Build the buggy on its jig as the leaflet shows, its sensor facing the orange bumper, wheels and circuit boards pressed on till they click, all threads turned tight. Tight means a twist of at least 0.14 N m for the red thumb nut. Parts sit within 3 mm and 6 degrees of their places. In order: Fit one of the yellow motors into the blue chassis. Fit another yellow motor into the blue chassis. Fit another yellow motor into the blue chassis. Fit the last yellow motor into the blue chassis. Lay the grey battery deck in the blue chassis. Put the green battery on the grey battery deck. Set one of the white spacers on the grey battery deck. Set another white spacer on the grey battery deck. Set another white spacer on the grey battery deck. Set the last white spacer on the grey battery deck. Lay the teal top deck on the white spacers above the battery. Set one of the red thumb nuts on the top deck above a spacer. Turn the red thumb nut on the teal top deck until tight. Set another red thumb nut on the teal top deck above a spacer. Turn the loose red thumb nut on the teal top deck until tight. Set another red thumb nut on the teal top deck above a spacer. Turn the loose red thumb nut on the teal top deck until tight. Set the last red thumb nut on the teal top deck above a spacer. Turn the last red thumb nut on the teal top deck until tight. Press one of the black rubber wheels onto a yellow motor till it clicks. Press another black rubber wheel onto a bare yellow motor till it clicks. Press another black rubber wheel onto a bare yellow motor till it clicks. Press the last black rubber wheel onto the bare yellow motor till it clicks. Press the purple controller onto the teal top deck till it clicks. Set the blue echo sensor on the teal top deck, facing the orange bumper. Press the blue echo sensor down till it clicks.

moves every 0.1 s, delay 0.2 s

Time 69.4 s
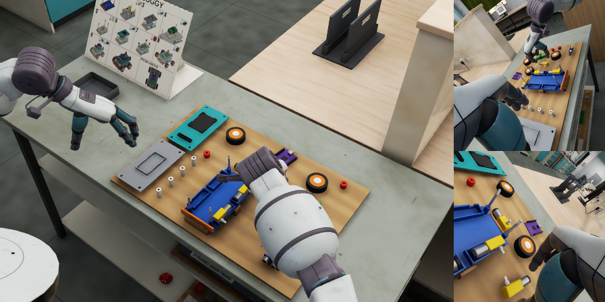C547 R526773457517598493518504598029t522524653i522592655m509554593e549727326 L418737475500600500401500487119t521514652i530370654m506370654e288729469

R502500500503470509500t500502500i500497500
R502501499503470509500t500503500i500498500
R502501500503470509500t500501500i500497500m500500499
R501501500502474508500t499500500i500499500m499500500
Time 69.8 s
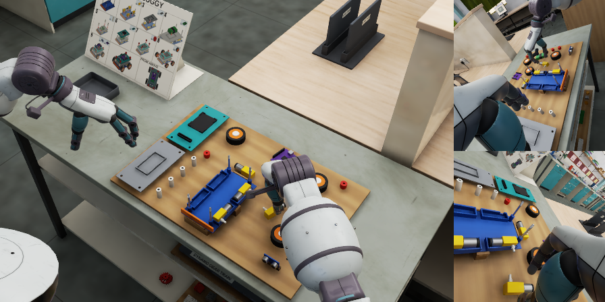C547 R526773457508600501479501598021t522529653i522586655m509554593e550731321 L418737475500600500401500487119t521514652i530370654m506370654e288729469

R501501500502480506500t500502500i500498500e498511509
R500505500501487504500t500501500i500501500
R500509500500493502500
R500508500i500501500
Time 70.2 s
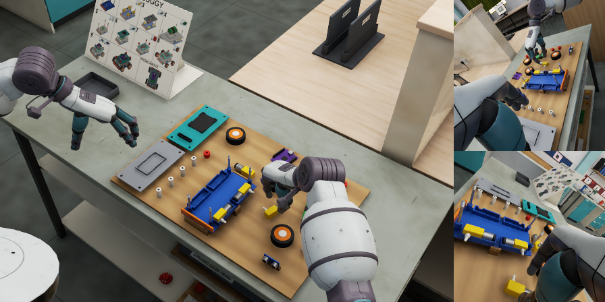C547 R526773457498600505448495585018t521531653i523584655m508554593e549737322 L418737475500600500401500487119t521514652i530370654m506370654e288729469

hold
hold
R500500500
R500501500
R501506500500501501500
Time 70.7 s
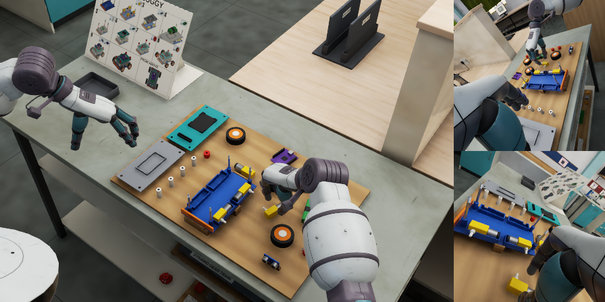C547 R526775457497600505445494583018t521531653i523585655m508555593e549739323 L418737475500600500401500487119t521514652i530370654m506370654e288729469

R501511500
R501513500500501500500
R500512500
R500507500
